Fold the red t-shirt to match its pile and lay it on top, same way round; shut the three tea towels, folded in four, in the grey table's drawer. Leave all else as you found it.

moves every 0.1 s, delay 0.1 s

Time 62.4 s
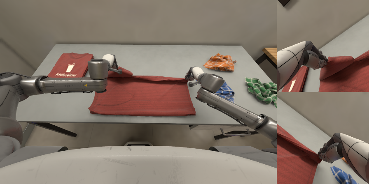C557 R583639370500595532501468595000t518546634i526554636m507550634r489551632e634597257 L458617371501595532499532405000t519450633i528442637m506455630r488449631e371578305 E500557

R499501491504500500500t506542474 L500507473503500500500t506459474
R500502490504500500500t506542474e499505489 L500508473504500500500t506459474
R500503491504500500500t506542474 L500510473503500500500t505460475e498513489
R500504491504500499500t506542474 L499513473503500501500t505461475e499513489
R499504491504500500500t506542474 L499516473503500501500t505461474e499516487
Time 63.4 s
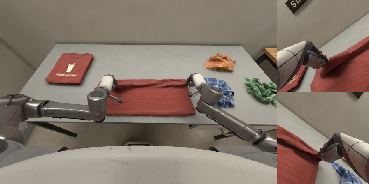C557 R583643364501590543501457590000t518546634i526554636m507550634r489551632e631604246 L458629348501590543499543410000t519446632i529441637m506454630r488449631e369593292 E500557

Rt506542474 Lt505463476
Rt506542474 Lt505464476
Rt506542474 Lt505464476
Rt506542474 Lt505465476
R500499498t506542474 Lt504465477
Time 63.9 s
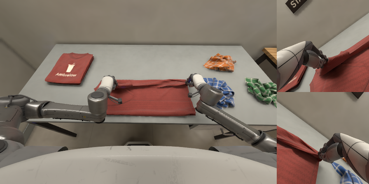C557 R583643364501590543501457590000t518546634i526554636m507550634r489551632e631604245 L457629348501590543499543410000t520443631i530439638m506457629r488449631e369593292 E500557

Rt506542474 Lt504467477
R500498498t506542474 Lt504468478
Rt506542474 Lt504468478
Rt506542474 Lt504469478
Rt506542474 Lt504469478
Rt506542474 Lt504469478
Rt506542474 Lt504469478
Rt506542474 Lt504469478
Rt506542474 Lt504469478
Rt506542474 Lt504469478
Rt506542474 Lt504469478
Rt506542474 Lt504469478
Rt506542474 Lt504469478
Rt506542474 Lt504469478
Rt506542474 L500500498t504469478
R499500498t506542474 L500502495t504469478
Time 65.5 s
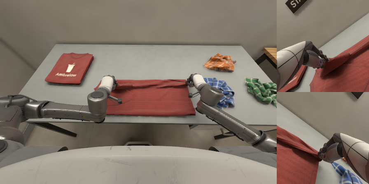C557 R583643363501590543501457590000t518546634i526554636m507550634r489551632e631604245 L458629348501590543499543410000t520441631i531439637m506457629r488449631e369593292 E500557

R499500497501500500500t506542474 L500504492501500500500t504469478
R500501495t506542474 L499507489t504469478
R500501495502500500500t506542474 L499509487502500500500t504469478
R500501495t506542474 L500510486t504469478
R500502495502500500500t506542474 L500510486501500500500t504469478e500507493
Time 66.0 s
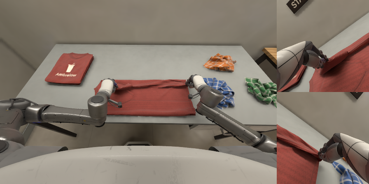C557 R583643362501589545501455589000t518546634i526554636m507550634r489551632e630605243 L457632344501590544499544410000t520441631i531439637m506457629r488449631e369596289 E500557

R499503495502500500500t506542474 L499510486501500500500t504469478e500506493
R499502495t506542474 L499511486502500500500t504469478e500507491
R500502494502500500500t506542474 L499510486t504469478e500507491
R500502494t506542474 L499510486501500500500t504469478e500507491
R500503495t506542474 L500510486t504469478e501508491
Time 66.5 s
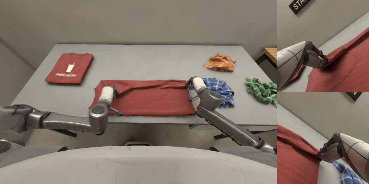C557 R583645360501588547501453588000t518546634i526554636m507550634r489551632e629608238 L457638337501588547499547412000t520441631i531439637m506457629r488449631e369600284 E500557

R499502495t506542474 L500510486t504469478e501507492
R499503495t506542474 L500511486t504469478e500506492
R499503494t506542474 L500510487t504469478e500506492
R500504494t506542474 L500510487t504469478e500506492
R500503495t506542474 L499510487t504469478e500505492
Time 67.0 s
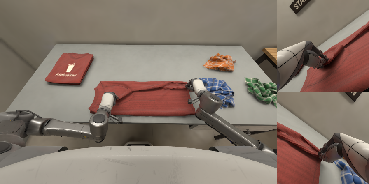C557 R583647357501588548501452588000t518546634i526554636m507550634r489551632e627609235 L457644330501588547499547412000t520441631i531439637m506457629r488449631e370605279 E500557

R500502496t506542474 L499508490t504469478e500504494
R499501497t506542474 L500505493t504469478e500503496
R499501498t506542474 L500503496t504469478e501501498
Rt506542474 Lt504469478
Rt506542474 Lt504469478
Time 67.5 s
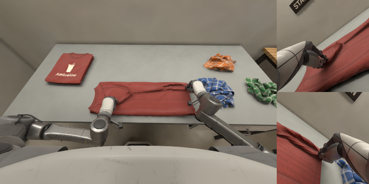C557 R583648356501588548501452588000t518546634i526554636m507550634r489551632e627610234 L457648326501588547499547412000t520441631i531439637m506457629r488449631e370606277 E500557

Rt506542474 Lt504469478
Rt506542474 Lt504469478
Rt506542474 Lt504469478
Rt506542474 Lt504469478
Rt506542474 Lt504469478
Rt506542474 Lt504469478
Rt506542474 Lt504469478
Rt506542474 Lt504469478
Rt506542474 Lt504469478
Rt506542474 Lt504469478
Rt506542474 Lt504469478
Rt506542474 Lt504469478
Rt506542474 Lt504469478
Rt506542474 Lt504469478
Rt506542474 Lt504469478
Rt506542474 Lt504469478
Rt506542474 Lt504469478
Rt506542474 Lt504469478
Rt506542474 Lt504469478
Rt506542474 Lt504469478
Rt506542474 Lt504469478
R500499498t506541476i491474486m498489494r500501500 L499499498t504470479i486532484r500499500
R500499497499500500500t503527486i495485493m499498497r499507500 L499499496499500500500t501485490i490522491m501493503r500493501
R500498495497500500500t499500497i499508500m501514500r500514500 L500499493498500500500t496513501i494503497m501483504r500485501
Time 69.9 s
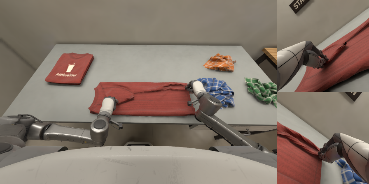C557 R583649355501588548501452588000t518546634i526554636m507550634r489552632e627609234 L457648326501588547499547412000t521440630i531440637m506457629r488448631e369606276 E500557

R500498492496500500500t497482500i499514499m500522501r500518500 L500499491496500500500t494534505i494485499m502471506r501482500
R499499489496500500500t496477501i499517498m500518501r500511499 L500499489495500500500t493537506i495480500m501477504
R499499487496500500500i500515499m499515501r500511500 L499499487496500500500t492543508i495480500m500485502r500490499
R500499485496500500500t499494501i500508501m500506501 L499499486496500500500t491550509i494479500
R499499485496500500500i500501501 L499499486496500500500t498511501i497496500r500496500e499501499
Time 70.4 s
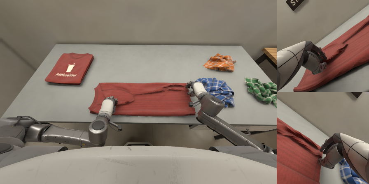C557 R583648351500591542502458591030t515526634i525574635m507572635r489571631e630606233 L457648321501591541499541409025t516468633i527427635m507427635r489428631e369607275 E500557

R499500486496500499500 L500499488496500500500t501495500i500503501e500501500
R499500487496500500500t500501500 L500498491496500500500t502481498i500505500m500503499r500502500e500501499
R500499489496500500500 L500498493496500500500t503469492i499513497m499509497r500503500
R500497491496500500500 L499497497496500500500t504461485i499519494m499513496r500504500
R500495493495500500500 L500493500496500500500t498510503i501497501m500496501r500498500
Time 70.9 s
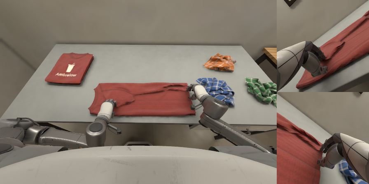C557 R583648344501594535501465594032t515526634i525575636m507575636r489576631e634600231 L457647315501594534499534406009t518457629i524432633m506432633r489427631e369607274 E500557

R500491495495500500500 L500489504495500500500
R501488496495500500500 L500487506495500500500
R501486496495500500500e512480512 L499486507495500500500
R500486497495500500500e511481513 L503486506496501500500e504503501
R500488497496501500500e507487510 L510487505497503499500e517537459
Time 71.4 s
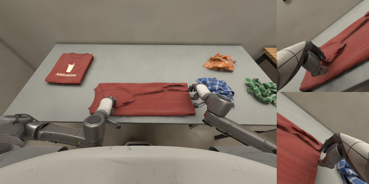C557 R584643341500597526502474597032t515526634i525575636m507575636r489576631e639591236 L457641318501597525499525403032t515473634i525425635m506425635r489425631e369605277 E500557

R500490497497502500500e504492507 L503489506498503500500e532562419
R500489497498503500500e503495507 L497489507499503501500e554567407
R500489497498503500500e502495507 L493491508500502501500e576559412
R500491499498503500500e502495507 L494492509500501501500e595549427
R500491499498503500500 L494493509499501501500e595534450
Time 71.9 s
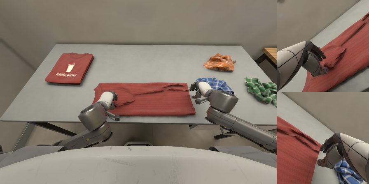C557 R584639340501598522505478597032t515526634i525575636m507575636r489576631e641588239 L459636322503598520493520402032t515474634i525425635m506425635r489425631e391631244 E500557

R500491499497503500500 L496493509499502502500e577519477
R500490499497503500500 L498494509499502502500e553510497
R499490499498503500500 L498493510499502501500
R498490498498504500500 L499493511498503500500e500502524
R498490498498504500500 L499492511498503500500e489499528
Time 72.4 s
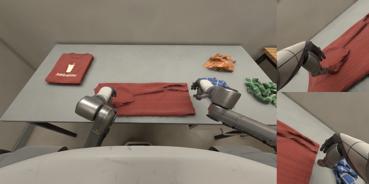C557 R584634340501599517512483598032t515526634i525575636m507575636r489576631e642586243 L457632327502599516488516402032t515474634i525425635m506425635r489425631e422641236 E500557

R499491499498503500500 L499493512498503501500e487498528
R500492499497503500500 L499493512498503501500e491498527
R500492499497503500500 L499494513498503500500
R500491499498503500500 L499494513498503500500
R499491499498503500500 L499494513498503500500
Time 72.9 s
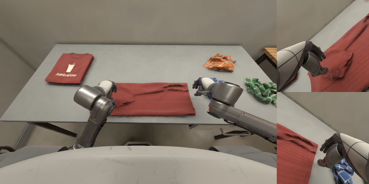C557 R584630339502599512518488598032t515526634i525575636m507575636r489576631e642584246 L457629334502599511482511402032t515474634i525425635m506425635r489425631e419640250 E500557

R499493499498502500500 L499495511499502500500
R499495499499502500500 L499497508499502500500
hold
hold
hold
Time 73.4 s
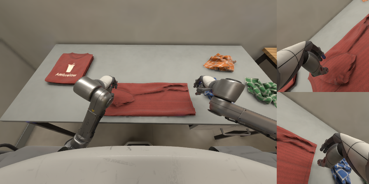C557 R584628339502599510521490597032t515526634i525575636m507575636r489576631e643583248 L457628338502600509479509403032t515474634i525425635m506425635r489425631e418639255 E500557

E506499
E525497
E553494
E586491
E615488
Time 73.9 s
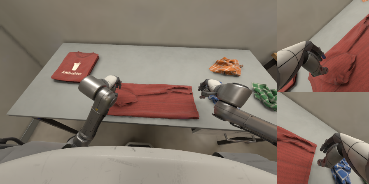C556 R597628327503599510534490594032t515526634i525575636m507575636r489576631e643584229 L471628342503600509467509406032t515474634i525425635m506425635r489425631e421640265 E507556

E638486
E654484
E660484
E656484
E642485
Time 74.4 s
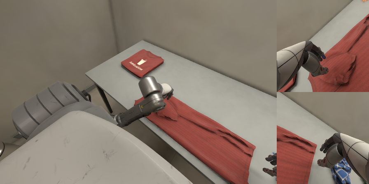C552 R633629230509599505589490545032t515526634i525575636m507575636r489576631e599585127 L552629328508600504411509455032t515474634i525425635m506425635r489425631e463641305 E551552

E620488
E591491
E556494
hold
hold
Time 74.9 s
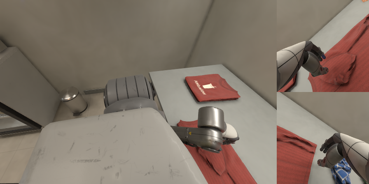C549 R611630158510599499599490492032t515526634i525575636m507575636r489576631e529586088 L593630284509600499401509507032t515474634i525425635m506425635r489425631e505642311 E582549

hold
hold
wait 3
L501499499
L507499494500503499500e508498505
L515500485501507498500e516495511
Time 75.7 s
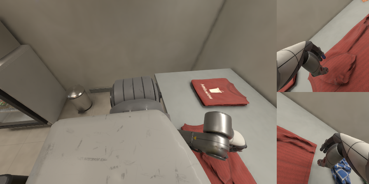C548 R610630156510599499599490490032t515526634i525575636m507575636r489576631e526586087 L595630281509600499401509510032t515474634i525425635m506425635r489425631e508642311 E583549

L523501477501511497500e524492516
L530501470501515496500e533488520
L535503464502518496500e541482524
L538507462502519497500e546475528
L540510464503519498500e551468531
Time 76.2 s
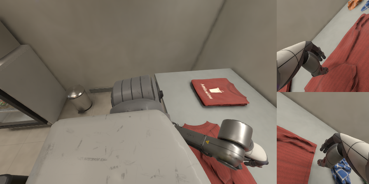C548 R610630156510599499599490490032t515526634i525575636m507575636r489576631e526586087 L610632265514599500407513535032t515474634i525425635m506425635r489425631e527634322 E583549

L541513471503518499500e553461533
L543515482503516500500e553453533
L545516496502513502500e551446532
L548513510502509503500e548440529
L549509523502505505500e544436525
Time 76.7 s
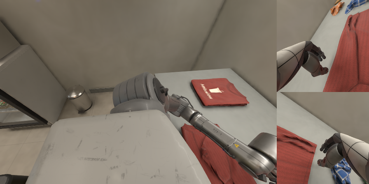C548 R609630156510599499599490490032t515526634i525575636m507575636r489576631e526586087 L633640255512599504421507560032t515474634i525425635m506425635r489425631e555608337 E583549

L549503533501501506500e539434520
L547495540500498506500e533435515
L545487544499495505500e527437511
L542479545498493504500e522442507
L538474544497492503500e517448504
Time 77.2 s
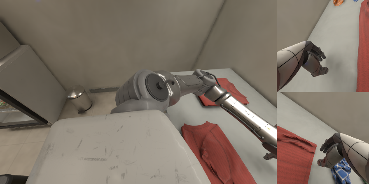C548 R609630156510599499599490490032t515526634i525575636m507575636r489576631e525586087 L657640273501600506419497559032t515474634i525425635m506425635r489425631e572575344 E583549

L534471540496491501500e512455502
L528471534497492499500e508463501
L521475527498493499500e506472499
L513482519498495499500e504483499
L506490510
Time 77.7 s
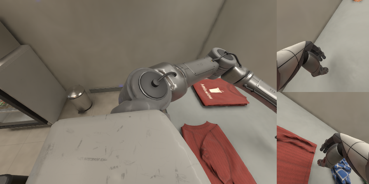C548 R609630156510599499599490490032t515526634i525575636m507575636r489576631e525586087 L673626290499600500412499547032t515474634i525425635m506425635r489425631e576556345 E583549

L501496503
hold
hold
hold
R503498510500500501500t500497500i500503500m500502500r500503500
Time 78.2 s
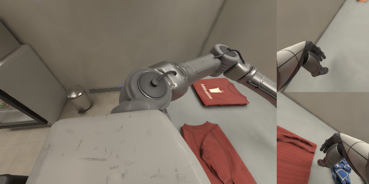C548 R609630156510599499599490490032t515526634i525575636m507575636r489576631e525586087 L674625292500600500412500547032t515474634i525425635m506425635r489425631e576556345 E583549

R507498520500501501500t499496500i500504500m500503500r500504500
R512498532500502501500
R515497540500502501500t500499500
R517496545500502501500
R517496546500502501500e547523541
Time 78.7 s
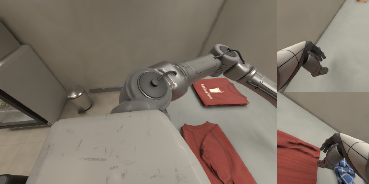C548 R615629170509600499599491488039t514523634i525578636m507578636r489579632e543599100 L674625292500600500412500547032t515474634i525425635m506425635r489425631e576556345 E583549

R516496545500502501500
R516496544500503501500
R516497544500503502500
R517496544500502501500
R517496544501502501500e533505544
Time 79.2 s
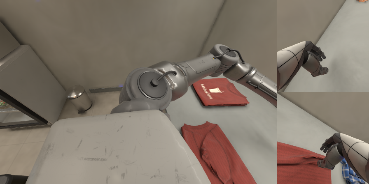C548 R625628193505600499598494483039t514523634i525578636m507578636r489580632e564608123 L674625292500600500412500547032t515474634i525425635m506425635r489425631e575556345 E583549

R516497544501502501500e531502544
R516497544500502501500e528500545
R516496544500503501500e525499546
R517496544501503501500e523497546
R517496544501502501500e520495545
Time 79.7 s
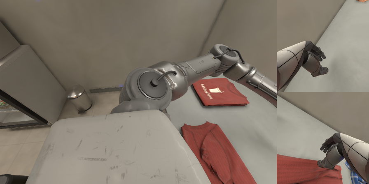C548 R634627217503600499597497478039t514523634i525579636m507578636r489580632e579608147 L674625292500600500412500547032t515474634i525425635m506425635r489425631e575556345 E583549

R517496543501502500500e518493544
R516496543501503500500e516491544
R516497543e515489544
R516497541500502501500
R513497533
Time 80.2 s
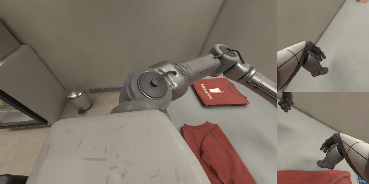C549 R643626240500600499597499474039t514523634i525579636m507578636r489580632e588603171 L674625292500600500412500547032t515474634i525425635m506425635r489425631e575556345 E583549

R509497524501502500500
R504498512
hold
hold
hold
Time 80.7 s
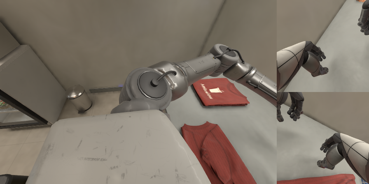C549 R647625249499600499596500472039t514523634i525579636m507578636r489580632e589600178 L674625291500600500412500547032t515474634i525425635m506425635r489425631e575556345 E583549

hold
hold
hold
R499499498
hold
hold
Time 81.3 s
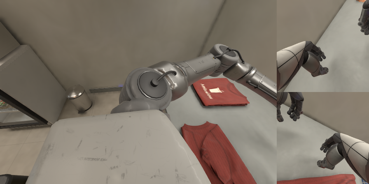C549 R647625249500600500596500472039t514523634i525579636m507578636r489580632e589601178 L674625291500600500412500547032t515474634i525425635m506425635r489425631e575556345 E583549

hold
E494500
E476500
E447500
E415500
E385500
E361500
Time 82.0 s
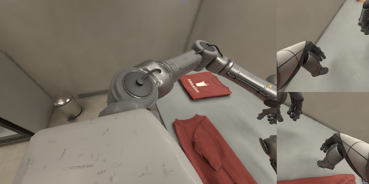C549 R639625284500600499600500495039t514523634i525579636m507578636r489580632e599601201 L655625332500600500403500525032t515474634i525425635m506425635r489425631e546556361 E569549

E346500
E341500
E345500
E358500
E379500
